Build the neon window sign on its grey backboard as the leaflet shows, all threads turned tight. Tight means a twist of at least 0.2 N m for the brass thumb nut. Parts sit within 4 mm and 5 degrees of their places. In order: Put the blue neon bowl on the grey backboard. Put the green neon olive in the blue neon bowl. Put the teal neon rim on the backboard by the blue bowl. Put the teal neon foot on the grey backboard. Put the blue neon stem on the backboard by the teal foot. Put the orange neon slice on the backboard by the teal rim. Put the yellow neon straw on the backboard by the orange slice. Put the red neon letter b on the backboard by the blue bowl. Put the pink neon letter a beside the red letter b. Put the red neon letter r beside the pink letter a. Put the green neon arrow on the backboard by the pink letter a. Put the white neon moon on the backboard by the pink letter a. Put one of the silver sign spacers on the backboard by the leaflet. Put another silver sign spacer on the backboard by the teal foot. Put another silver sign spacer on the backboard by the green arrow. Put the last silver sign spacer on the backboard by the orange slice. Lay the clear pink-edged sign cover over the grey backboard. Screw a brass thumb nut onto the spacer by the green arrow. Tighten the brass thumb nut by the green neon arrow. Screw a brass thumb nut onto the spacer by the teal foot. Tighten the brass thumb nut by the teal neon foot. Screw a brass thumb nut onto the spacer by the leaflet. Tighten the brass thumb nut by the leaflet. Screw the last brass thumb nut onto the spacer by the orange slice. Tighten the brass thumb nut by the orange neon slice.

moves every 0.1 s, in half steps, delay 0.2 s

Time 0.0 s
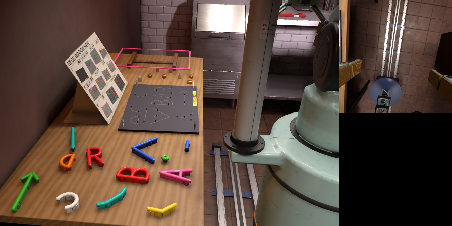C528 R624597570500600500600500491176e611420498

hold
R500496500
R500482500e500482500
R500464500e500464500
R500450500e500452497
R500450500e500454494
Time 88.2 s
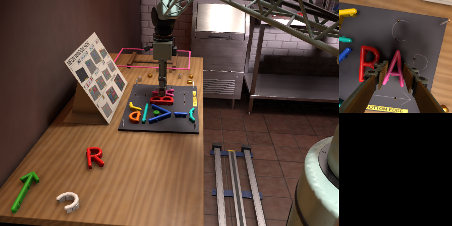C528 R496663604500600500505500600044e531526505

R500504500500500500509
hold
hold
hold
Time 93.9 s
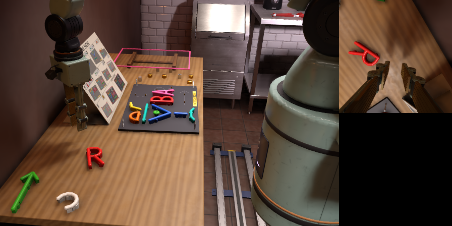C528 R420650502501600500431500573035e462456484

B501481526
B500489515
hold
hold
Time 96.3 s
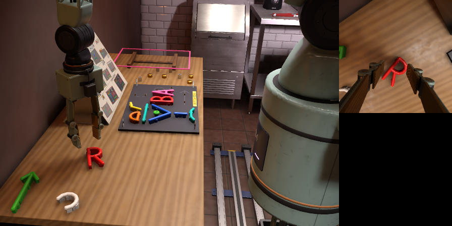C528 R434653485499600500580501560070e457453478

R522526490498552499500
R512532495498526499500
R503522500
R500506500500502500500
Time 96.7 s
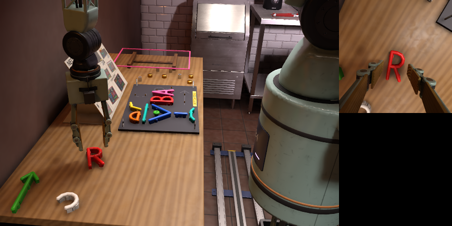C528 R439657483500600500596500529070e456455477

hold
hold
R500514500
R500528500
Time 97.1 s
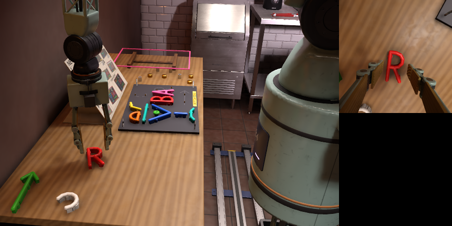C528 R439659483500600500596500526070e455457478

R499538502
R500534500
R500520500
hold
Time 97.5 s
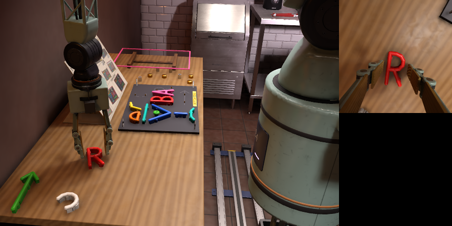C528 R439665483500600500596500527070e452463479

hold
R500498500500500500471
R500500500
hold
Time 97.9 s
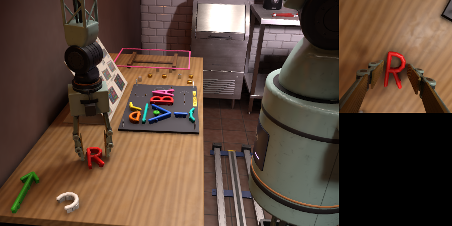C528 R439666483500600500596500527070e451464479

hold
hold
hold
hold
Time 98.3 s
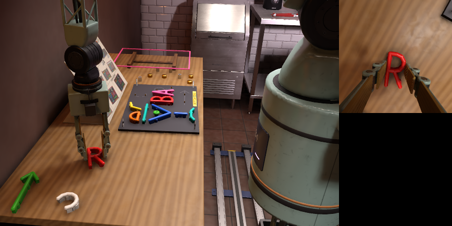C528 R439666483500600500596500527051e451464479

hold
R500486500
R500468500
R500442500
R503430505500498500500
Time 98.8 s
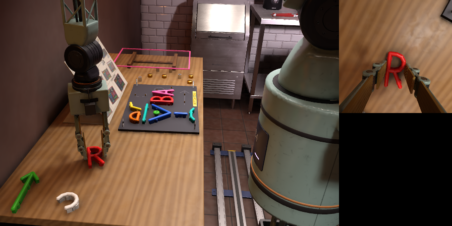C528 R439664483500600500596500527051e452463479

R512432529500492497500
R522446557500486497500
R533472587498480499500
R541492608498474499500
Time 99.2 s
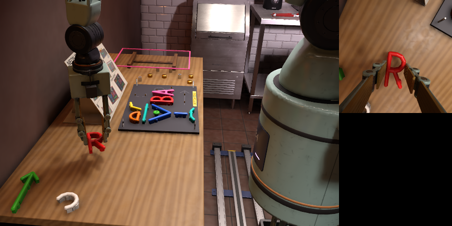C528 R441649489500600500595500532051e461449481

R546500620500470500500
R548500621501468498500
R548500621503468500500
R548502621504470498500
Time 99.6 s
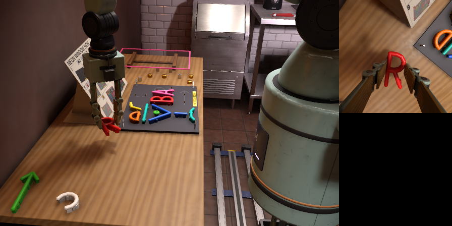C528 R450648512500600498586501551051e471448502

R550500623504470498500
R550498623504468498500
R548500621503468500500
R548502621504470498500
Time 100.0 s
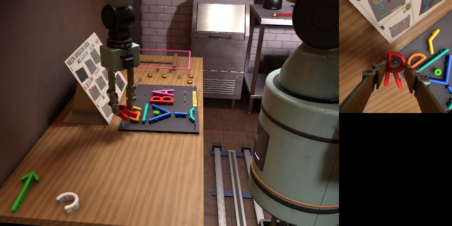C528 R459648535500600498574501567051e480449517

R550502623504470498500
R548500621506468500500
R548500621506468500500
R548500621504470498500
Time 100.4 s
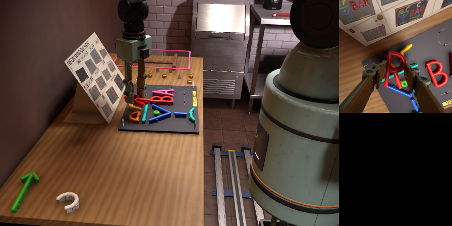C528 R469648560500600498557502582051e493451534

R548500621504470498500
R548500621504468498500
R548500621506468500500
R547502623506470500500
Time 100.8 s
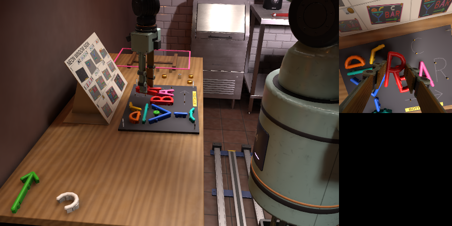C528 R480648586500600498537502593051e506454548

R546502620504470498500
R545504616504470498500
R536522593506476500500
R526542565506484500500
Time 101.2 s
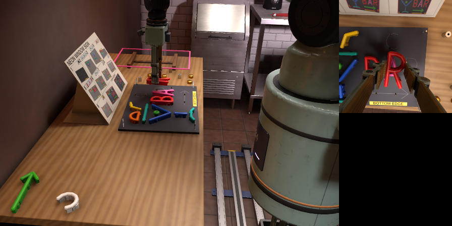C528 R490648611500600498515502599051e518460560

R512550535506492500500
R502542513
R499526502
R500516497
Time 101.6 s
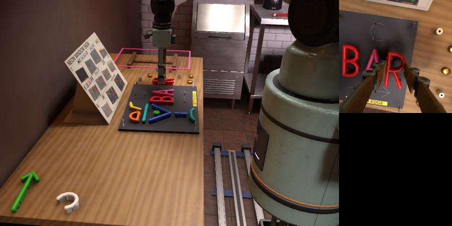C528 R494656623500600498505502600051e523470569

hold
hold
hold
hold
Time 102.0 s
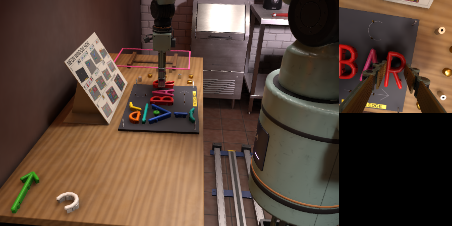C528 R495659623500600500505500600051e522473569

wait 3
R501504498
R503508497500502500500
R503512497
R501512498
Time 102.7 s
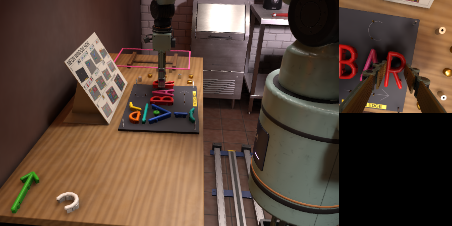C528 R495660622500600500505500600051e522473570

R500510500
R500510500
R500510500
R500510500
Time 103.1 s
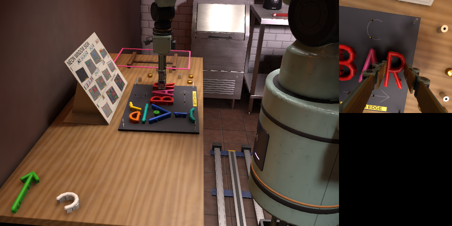C528 R495662622500600500506500600051e522475570

R500506500
hold
hold
R500502500500500500511
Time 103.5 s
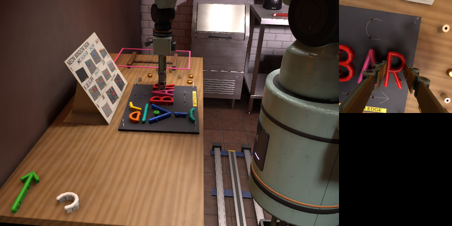C528 R495663622500600500506500600051e521476571

hold
hold
hold
hold
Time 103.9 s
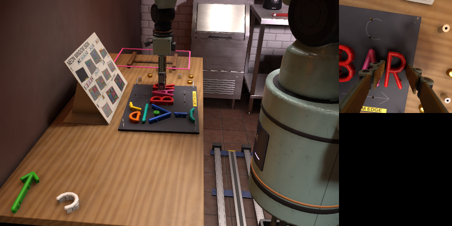C528 R495663622500600500506500600063e521476571

hold
R500492500
R500478500
R497458495500498500500
R493438486500496500500
R481440464500492500497
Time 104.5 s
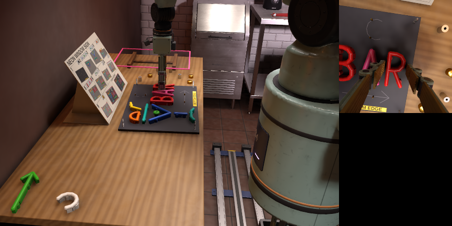C528 R495662622500600500506500600062e522474570

R464462429498484499500
R448488402498476499496
R441498391498472499500
R443500386498472499500
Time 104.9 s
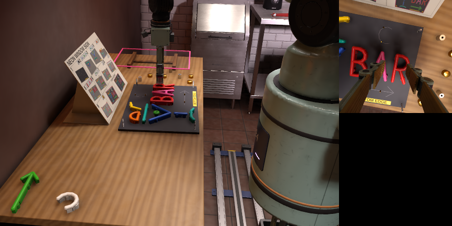C528 R491651614500600501499499600061e519463563

R440500386497472500500
R441500385496474499496
R443500386496472499500
R441502385497472500500
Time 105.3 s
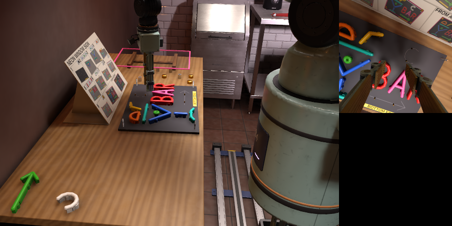C528 R478650591500600502478498598058e506457551

R441500385497472500500
R441500388497472500496
R441502388494472500500
R443502386494474500500
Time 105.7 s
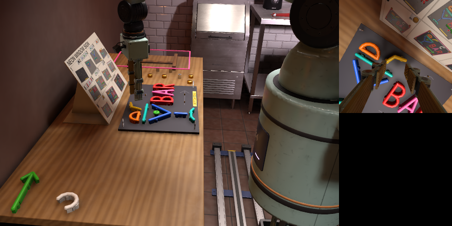C528 R464650563500600502456498590052e489454533

R440500386497474500497
R441500385497472500495
R441500385497472500500
R443502386496472502500
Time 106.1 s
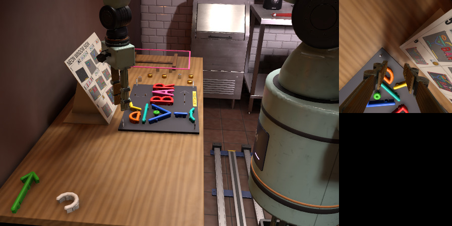C528 R451650539501600502439499579046e476452516

R441502385496472502500
R441500385496472502496
R440500386497472500500
R440500386497472500500
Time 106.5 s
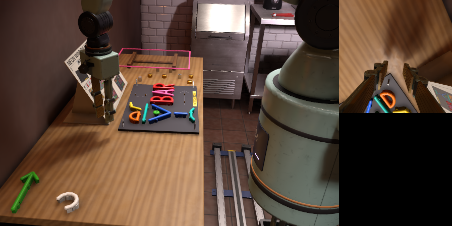C528 R439650515500600502424499565043e465452497

R441502385497472500500
R441502385496472502496
R438502385496472502500
R440500386496472502500
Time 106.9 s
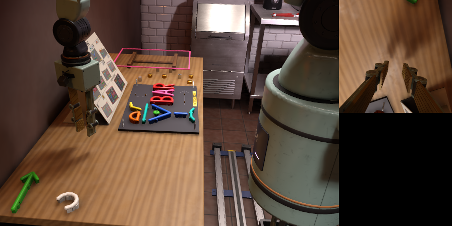C528 R428650494501600502414500550041e459453481

R441500385496474502500
R441500385496474502496
R441502385497472500500
R440502384497472500500
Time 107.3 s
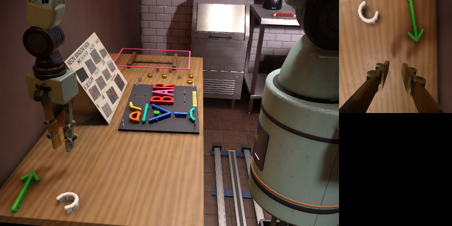C528 R414650467501600501404500530035e451455457

R438500385496472502500
R443508395497474503496
R451522410497478503500
R467536437496486502500
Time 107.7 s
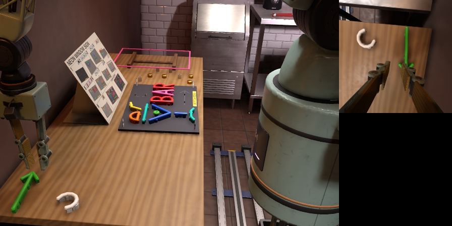C528 R402650445502600502401501512034e448458442

R484540470495492503500
R495534493
R499518502
hold
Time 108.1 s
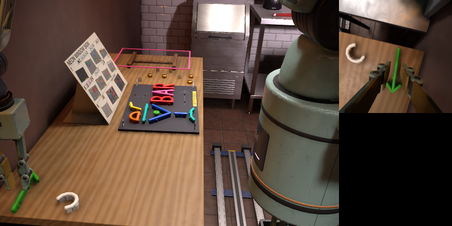C528 R395657431502600501400502500029e444465432

hold
hold
R500500500
R500502500
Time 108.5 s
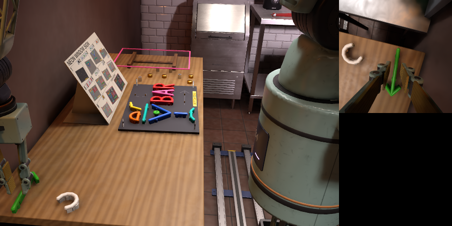C528 R395659431500600500400500499029e444467433

R497514503
R496528505
R497538503500502500500
R499536502
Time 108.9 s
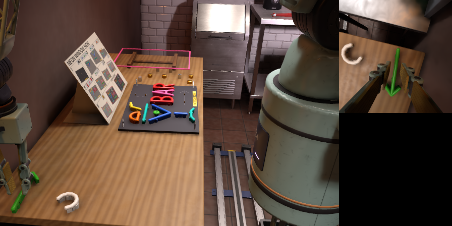C528 R395660431500600500400500499029e443468433

R500524500502500501500
hold
R500498500
R500498500500500500470
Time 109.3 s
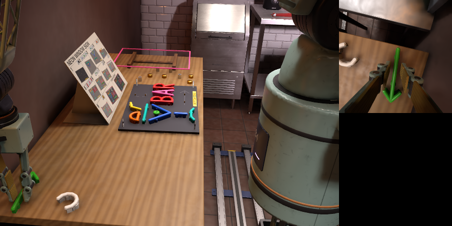C528 R394667432500600500400500500029e440474433

hold
R500500500
hold
hold
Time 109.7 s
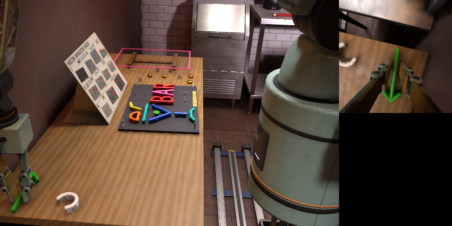C528 R394667432500600500400500500019e440474433

hold
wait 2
R500486500
R500468500
R502442501
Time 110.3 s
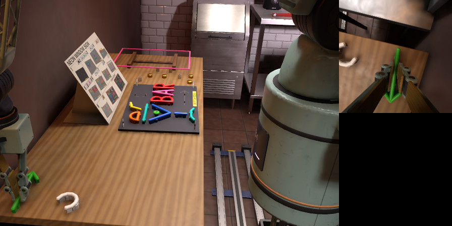C528 R394667432500600500400500500010e441473433

R505428504
R517430523
R536446547
R556472576
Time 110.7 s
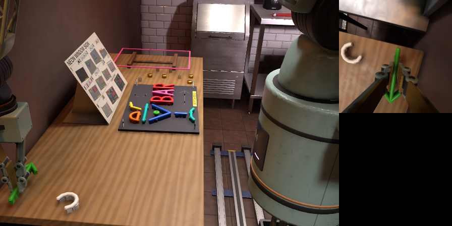C528 R395656432499600500400499500010e445464433

R570488593
R578500602500502497500
R579500601
R581500599503502497500
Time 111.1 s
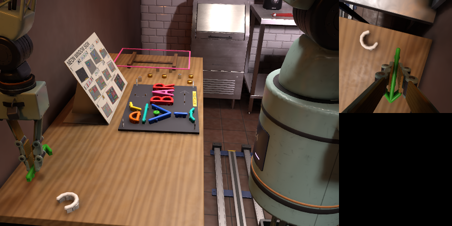C528 R406649446499600500400499500010e450455444

R579500601
R581500602
R579500601
R579500601501502496500
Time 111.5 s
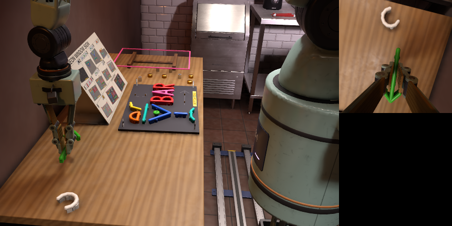C528 R423649468499600500400499501010e455451463

R579500601
R578500602
R578500600
R579500601501502498500
